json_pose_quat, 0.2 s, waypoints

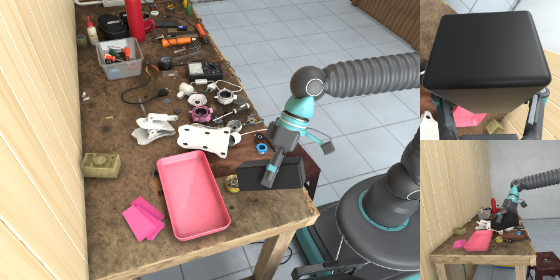R 588 -8 158, 40 35 -85, 59 61 53, 70. Camera 879 366 765, -23 -64 -73, -95 30 3
{"arm": {"position": [0.588, -0.008, 0.158], "rotation": [0.121, 0.368, 0.888, 0.247], "gripper": 0.070}}

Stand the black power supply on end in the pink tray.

{"arm": {"position": [0.604, -0.011, 0.167], "rotation": [0.083, 0.420, 0.858, 0.283], "gripper": 0.050}}
